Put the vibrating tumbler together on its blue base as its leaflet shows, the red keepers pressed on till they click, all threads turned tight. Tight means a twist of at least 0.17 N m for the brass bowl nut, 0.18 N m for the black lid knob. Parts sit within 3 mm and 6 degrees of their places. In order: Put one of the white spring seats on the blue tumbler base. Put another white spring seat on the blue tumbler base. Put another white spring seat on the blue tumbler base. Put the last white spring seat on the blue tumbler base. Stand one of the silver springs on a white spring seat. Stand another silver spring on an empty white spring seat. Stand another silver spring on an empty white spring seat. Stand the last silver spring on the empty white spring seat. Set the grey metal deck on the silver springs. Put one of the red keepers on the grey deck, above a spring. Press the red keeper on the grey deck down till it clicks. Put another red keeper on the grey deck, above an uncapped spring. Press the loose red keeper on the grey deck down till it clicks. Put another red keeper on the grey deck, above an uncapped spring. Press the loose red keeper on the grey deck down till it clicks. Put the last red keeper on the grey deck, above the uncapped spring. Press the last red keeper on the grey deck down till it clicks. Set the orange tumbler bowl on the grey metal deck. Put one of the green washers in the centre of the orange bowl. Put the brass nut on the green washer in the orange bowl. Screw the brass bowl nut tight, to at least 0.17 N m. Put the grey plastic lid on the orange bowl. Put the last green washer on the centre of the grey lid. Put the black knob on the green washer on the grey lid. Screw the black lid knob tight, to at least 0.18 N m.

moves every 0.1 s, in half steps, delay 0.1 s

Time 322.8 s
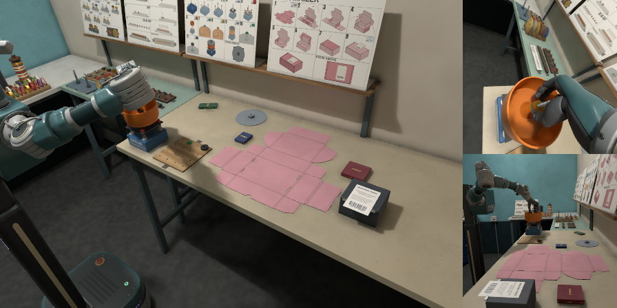C537 R387664562500600500463501593028t515525625i524568626m506568625r490542563l478539558e425606464

R498500498500406500500r500499501e510610542
R498500498500396500500
R498502498500388500500r500499501
R496500499498384498500
R496500499498382498500r500499501
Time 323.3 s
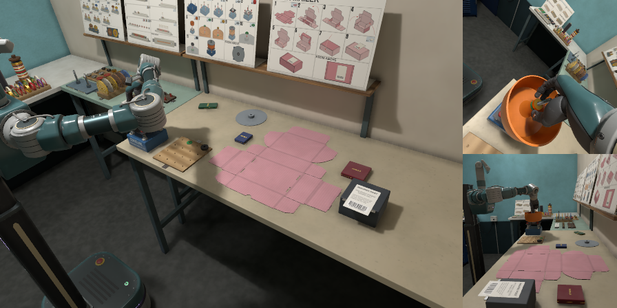C537 R388664561499600500405499530028t515525625i524568626m506568625r490541565l478539559e423624481

R496500499498380498500
R498500500498380498500
R498498502499382496500
R498498502499382496500
R498498502499382496500e434362563
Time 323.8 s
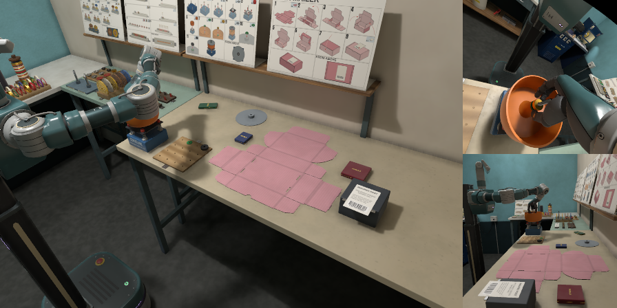C537 R388664562498600501427499431028t515525625i524568626m506568625r490540566l478539559e411621504

R500494500501382496500e436370547
R500494498501394496500e449418531
R500498498498436498500
R500500500
hold
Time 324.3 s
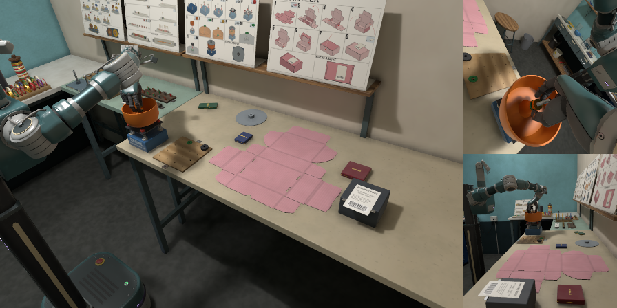C537 R388664562500600500499500400028t515525625i524568626m506568625r490540566l478539559e401602510

hold
Rt500504500i500495500m500497500
Rt500506500i500494500m500496500
Ri500494500m500496500
Rt501500500i500494500m501496500
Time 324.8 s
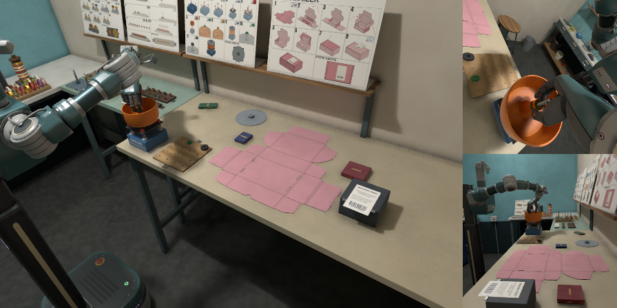C537 R388664562500600500499500400021t515529625i524564626m506565625r490540566l478539559e401602510

Rt500499500i500494500m501500500
R498500500500508500500t501506498i499498499m500499499
R498500500500546500500t501512497i499497498m499497498r500500498l501500498e507508495
R496500499500588500500t501513497i499497498m499495498r500500497
R496500497500612500500i499495498l501501497e534510464
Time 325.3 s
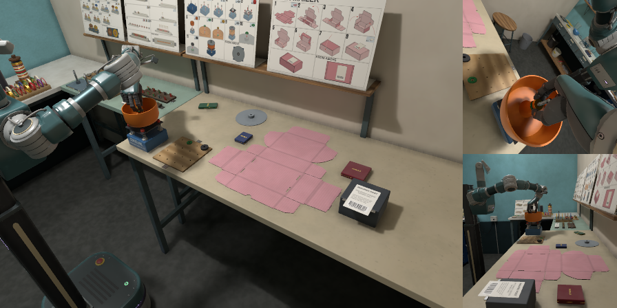C537 R388664562500600500477500403018t515530624i524562626m506565625r490540565l479539558e403603508

R497498495502618500500t501510498r500500497
R494498497502618500500t501510497i499494498r500500497l501500498e548498432
R494498497502618502500t502512497m500494498l500500498e554508419
R494498499502618502500t502514496i498493498r500500497l500500498e558522405
R494498499502618502500m500494498l500500498
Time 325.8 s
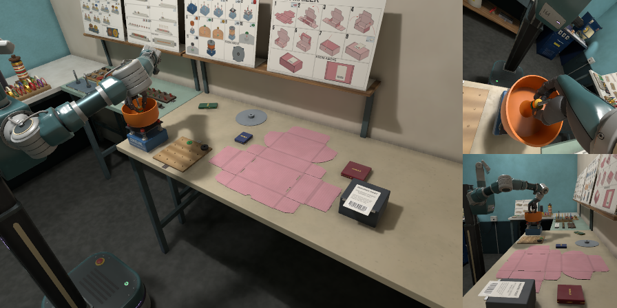C537 R388664561501600500404501472017t514531624i524561625m506564625r490540561l479540555e416605490

R494498499502618500500r500501497l500501498
R494498501502618500500l500501498e524476404
R493498503502612502500l500501498
R493498503502606502500r499501498e493438436
R495498503502596500500
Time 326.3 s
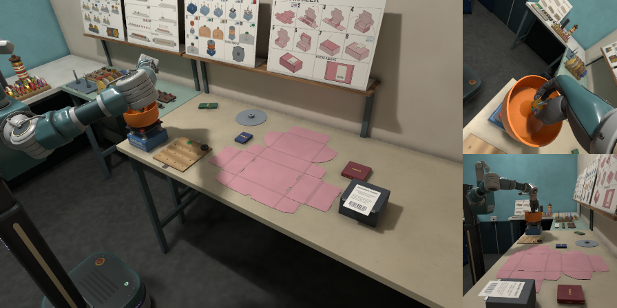C537 R388664561500600499427501568017t514530624i524561625m506564625r491541557l479541552e421597468

R495498503502584500500e458402486
R493500505502576500500r500502499l500501499
R495498503500568500500
R496498501500556500500e433418527
R498500502500548500500e463460517
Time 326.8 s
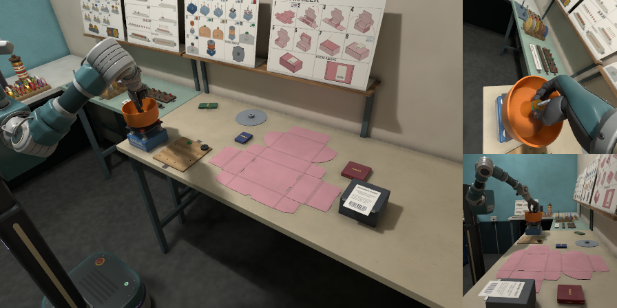C537 R387664562500600499488501599017t514530624i523561625m506563625r490543555l478542551e405571470

R498500502500546500500t504515495i499495498e484486512
R498500502500546498500e496500512
R497498504502540498500e509512507
R497498504502524498500
hold
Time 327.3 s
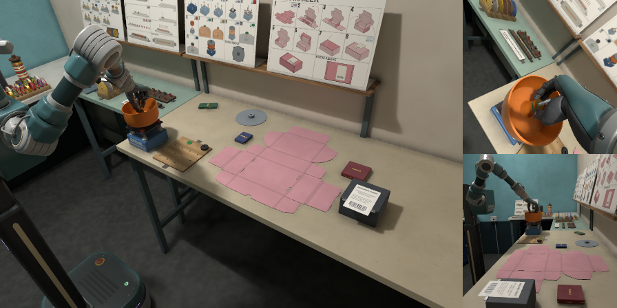C537 R387664562500600500525500597017t514530624i523561625m505564625r490543555l478542550e404570472

hold
R497498504498538500500e514522514
R497500504498578500500t504523492i498490497m500490496r500500501l500500501e523542534
R499500504500596500500t505533486i498484494m500485493e520550554
R500498502500592500500t506534485e499530563
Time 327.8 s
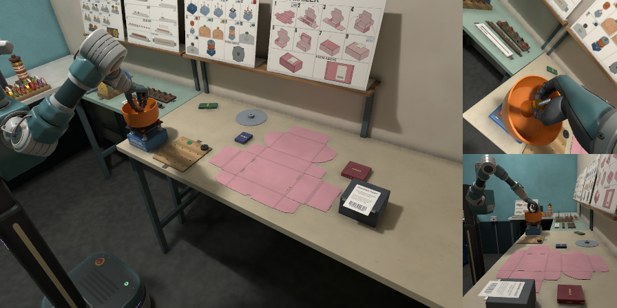C537 R387664562500600500557500582017t514531624i523561625m505563625r490543556l478542551e407576478

R498498502500560500500
R498498502500524498500i496485494r500500499
hold
hold
R500498502498540500500
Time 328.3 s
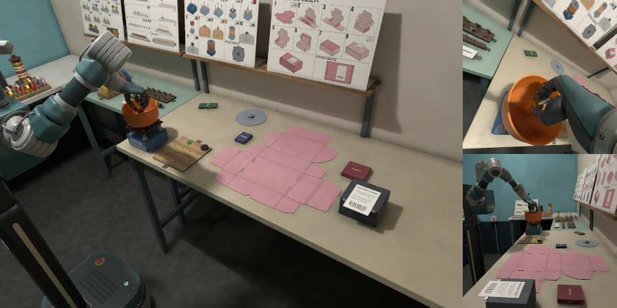C537 R387664562500600500582500558015t514531624i524560625m506563624r490543556l478542551e405577484

R500498502498572500500
R498498502498558500500
R498498502500524500500
hold
R498498500
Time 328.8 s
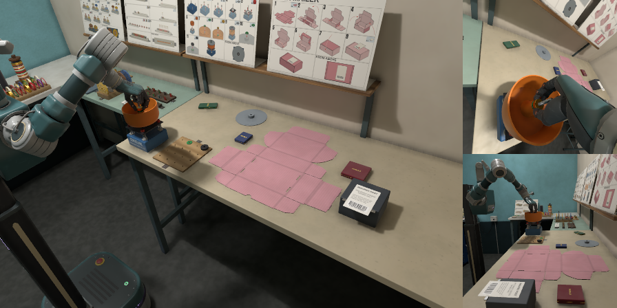C537 R388664562500600500597500526015t512531624i524560625m506564625r490543556l478542551e401577492

R498498500498506500500
R498498500498528500500t509533485m500484493l501500499e483498522
R498498500500548500500
R498498500500538500500
hold
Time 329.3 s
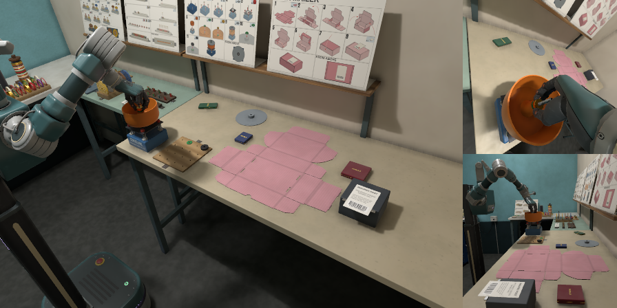C537 R388664562500600500600500505015t513532624i524560625m506564625r490543556l478542551e397577496

hold
R498498500500528500500
R498498500500552500500e497528534
R498498502498540500500
R498500500498516500500t511533485
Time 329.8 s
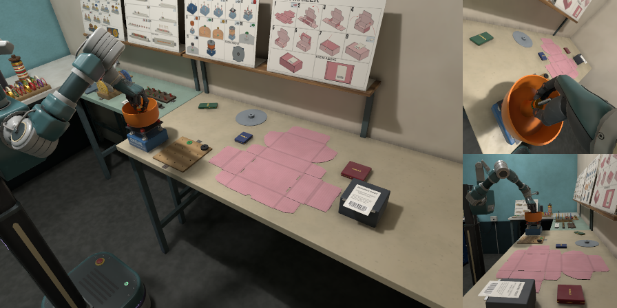C537 R388664562500600500598500480015t512532624i524560625m507564625r490543556l478542551e397580501

hold
hold
R498498500500528500500
R498498500500550500500
R498498500500540500500
